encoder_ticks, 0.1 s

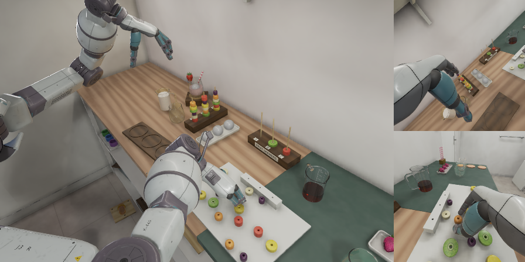R joints 120 36 -101 104 -135 99 -23, 826 -167 31, 46 9 -89, 20 -98 0, 18, tips 21 31 153, 22 85 155, 9 54 92. L joints 113 50 -38 112 68 -112 45, 689 274 398, 0 0 -100, -100 0 0, 119, tips 21 14 152, 30 -130 154, 6 -130 154. Torso joints 364. Base. Camera 584 -700 756, 19 78 -60, 94 -32 -11
3414,2461,903,3233,513,3178,1788,18,21,31,153,22,85,155,9,54,92,3339,2613,1620,3320,2821,771,2556,119,21,14,152,30,-130,154,6,-130,154,364,0,0,2048

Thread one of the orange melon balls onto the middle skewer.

3414,2462,903,3233,513,3178,1788,11,21,36,153,22,81,155,9,54,93,3339,2613,1620,3320,2821,771,2556,119,22,14,152,30,-130,154,6,-130,154,364,0,0,2048
